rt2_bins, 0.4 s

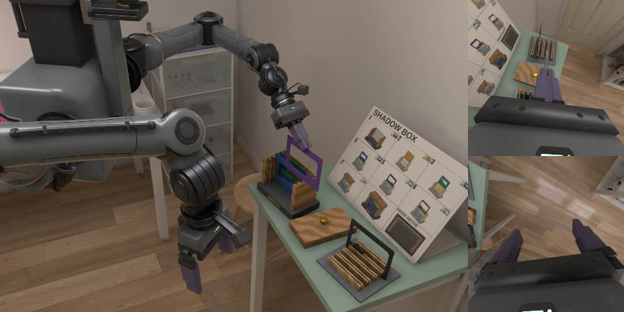R 393 -356 345, 7 3 -100, -39 -92 -5, 94. L 561 167 275, 52 -58 -63, -74 -67 0, 1. Base. Camera 516 -902 999, -12 80 -59, 99 15 1

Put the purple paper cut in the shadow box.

0 128 128 128 128 128 128 0 98 176 126 128 128 128 255 128 128 128
